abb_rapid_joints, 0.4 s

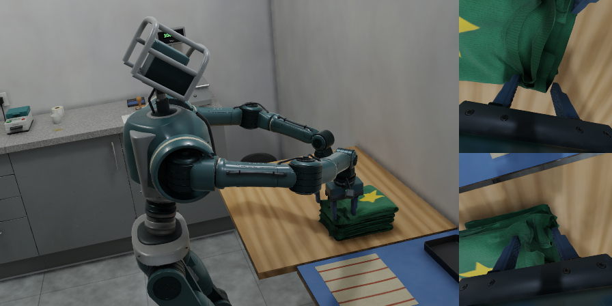R joints 84 19 -102 69 -87 70 139, 547 -80 85, 0 10 -99, -100 -1 0, 56. L joints 78 15 -92 68 84 -76 -37, 539 44 84, 0 -10 -99, -100 -1 0, 56. Torso joints 451. Base. Camera -27 -1456 970, 15 91 -39, 97 -20 -11
T_ROB_R: MoveAbsJ [83.9,19.2,-101.8,69.1,-86.7,70.4,138.8], vmax, fine, tool0;
T_ROB_R: g_MoveTo 56.1;
T_ROB_L: MoveAbsJ [77.8,15.2,-91.7,67.8,84.4,-76.4,-36.6], vmax, fine, tool0;
T_ROB_L: g_MoveTo 56.5;
Set_torso [450.5];
Set_base [0.0,0.0,0.0];

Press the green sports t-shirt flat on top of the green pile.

T_ROB_R: MoveAbsJ [83.9,19.9,-102.0,70.8,-86.9,70.3,139.8], vmax, fine, tool0;
T_ROB_R: g_MoveTo 66.9;
T_ROB_L: MoveAbsJ [77.7,15.9,-91.8,69.7,84.0,-76.3,-35.4], vmax, fine, tool0;
T_ROB_L: g_MoveTo 67.4;
